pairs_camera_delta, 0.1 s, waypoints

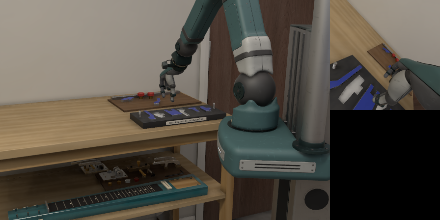R 10 -54 1608, 0 96 28, -47 -24 85, 37, tips 15 10 125, 15 81 125, 6 43 74. Base. Camera 454, 1 -97 -26

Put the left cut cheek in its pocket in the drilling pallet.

position x=-60 y=-22 z=+78 rotation rx=+1.4 ry=-4.4 rz=-3.4 grip=-7 thumb thumb_x=+1 thumb_y=+5 thumb_z=+0 index index_x=+1 index_y=-7 index_z=+0 middle middle_x=+0 middle_y=+1 middle_z=+0 | base forward=+0 left=+0 turn_left=+0.0
